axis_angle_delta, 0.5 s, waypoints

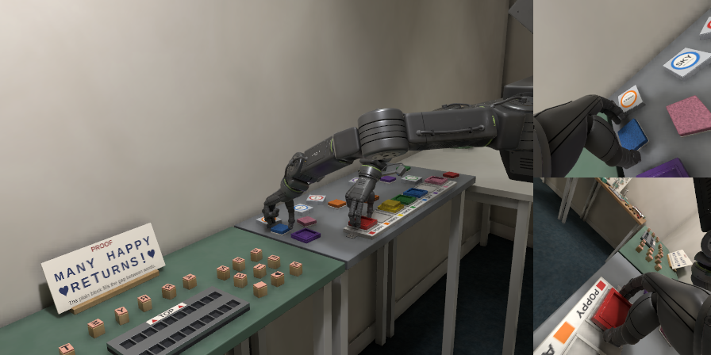R 437 234 30, 0 0 -100, 1 100 0, 53, tips 12 6 104, 19 72 106, 6 72 105, -9 36 47, -18 35 43. L 613 377 29, 0 0 -100, -100 -5 0, 51, tips 13 -7 104, 20 -71 105, 5 -71 105, -9 -34 56, -18 -33 50. Base. Camera -230 1364 555, 64 -71 -29, -75 -66 -5

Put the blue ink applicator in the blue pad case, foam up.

right position: 0.1 0.0 -0.3; rotation: -0.66 0.75 0.05 0.1; gripper: 3.8; thumb: 0.3 1.9 -0.2; index: 0.0 -1.0 -0.1; middle: -0.1 -1.0 -0.2; ring: 0.0 0.0 0.0; little: 0.0 0.0 0.0
left position: 0.0 0.0 -1.1; rotation: -0.32 -0.82 0.48 0.1; gripper: 3.4; thumb: 0.0 -0.9 0.0; index: 0.0 1.0 0.0; middle: 0.0 1.0 0.0; ring: 0.0 0.0 0.0; little: 0.0 0.0 0.0
base: 0.0 0.0 0.0
